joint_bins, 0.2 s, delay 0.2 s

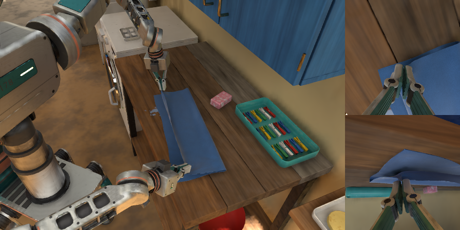R joints 77 18 -85 78 -96 37 -40, 669 116 55, 27 80 -54, -96 24 -13, 1. L joints 0 109 -9 128 112 -81 161, 396 509 53, 9 12 -99, 98 15 10, 1. Torso joints 257. Camera 841 -386 792, -30 67 -68, 92 40 0

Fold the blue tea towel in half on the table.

126 131 127 132 126 125 131 0 121 128 132 130 126 128 132 0 128
